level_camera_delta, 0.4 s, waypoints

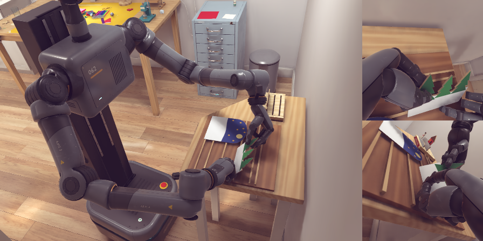R 66 801 596, 29 94 16, 59 -31 74, 0, tips 35 77 94, 29 109 120, 6 40 65, -13 37 59. L 166 730 691, -62 56 -55, -77 -55 31, 1, tips 17 -37 124, 24 -54 125, 6 -53 125, -13 -40 66. Base. Camera 805, -7 65 75, 99 11 0

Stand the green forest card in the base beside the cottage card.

R489479501500500500500t502501501i500501500m500500500r500500500 L508480501500500500499t503475489i499512494m500511493r500499496 B500500500
